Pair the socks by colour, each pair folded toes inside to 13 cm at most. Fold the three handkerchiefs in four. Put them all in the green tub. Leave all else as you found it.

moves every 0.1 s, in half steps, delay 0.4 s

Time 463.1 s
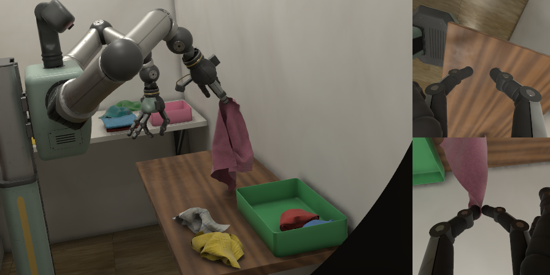C516 R502592672547583529466486593000t500490644i523586641m500508645r477590639e444543583 L437643780499600500589501545024t500522645i523398629m500480646r477400631e388546829

R487506536501498502500
R486508538501498504500
R486508540501500504500e514480535
R486510540501500504500e514480535
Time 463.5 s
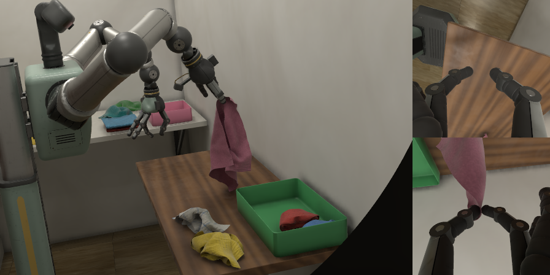C516 R500593679545584529467486593000t500490644i523586641m500508645r477590639e447539588 L437643781499600500589501545024t500522645i523398629m500480646r477400631e388546829

R483514541501498504500e515484537
R483514541501498504500
R485516542498500506500
R485520542498500506500
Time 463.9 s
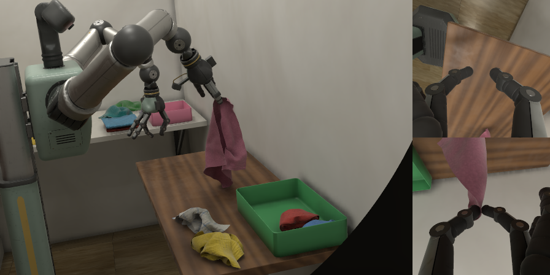C516 R497595687542586529467484593000t500490644i523586641m500508645r477590639e450536595 L437643781499600500589501545024t500522645i523398629m500480646r477400631e388546829

R485524544498498506500
R485528542496498507500
R485532542496500507500
R485536542498500506500
